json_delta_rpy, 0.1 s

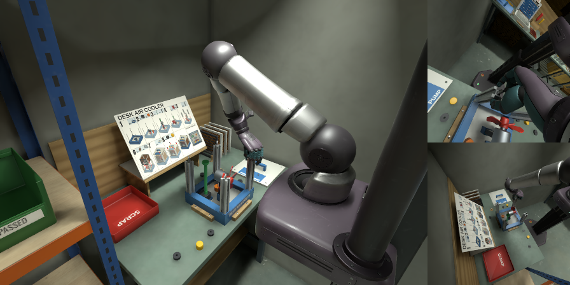R 376 -251 215, 5 -3 -100, -100 6 -5, 22, tips 15 21 124, 15 73 125, 6 43 74, -10 40 66, -21 39 60. Base. Camera -20 521 735, 55 -70 -46, -78 -63 1

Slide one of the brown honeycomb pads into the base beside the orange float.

{"arm": {"position": {"x": 0.1, "y": -0.1, "z": 14.0}, "grip": 0.22}}
